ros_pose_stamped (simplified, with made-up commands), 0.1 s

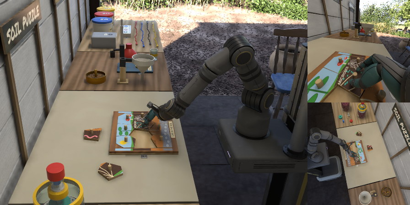R 503 -70 883, 64 -12 -76, -18 -98 0, 16, tips 13 19 105, 12 59 105, 6 37 60. Base. Camera 556 1181 1630, -6 -88 -46, -100 5 3
pose: {position: {x: 0.5033, y: -0.0702, z: 0.8831}, orientation: {x: 0.933, y: -0.087, z: 0.347, w: 0.031}}
gripper: {position: 0.0158}
thumb: {thumb_x: 0.0127, thumb_y: 0.0194, thumb_z: 0.1046}
index: {index_x: 0.0123, index_y: 0.0589, index_z: 0.1054}
middle: {middle_x: 0.0057, middle_y: 0.0366, middle_z: 0.0600}
base: {forward: 0.0000, left: 0.0000, turn_left: 0.000}

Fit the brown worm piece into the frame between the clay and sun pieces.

pose: {position: {x: 0.5099, y: -0.0700, z: 0.9016}, orientation: {x: 0.938, y: -0.082, z: 0.337, w: 0.027}}
gripper: {position: 0.0149}
thumb: {thumb_x: 0.0126, thumb_y: 0.0196, thumb_z: 0.1046}
index: {index_x: 0.0123, index_y: 0.0588, index_z: 0.1049}
middle: {middle_x: 0.0052, middle_y: 0.0363, middle_z: 0.0617}
base: {forward: 0.0001, left: -0.0001, turn_left: 0.000}
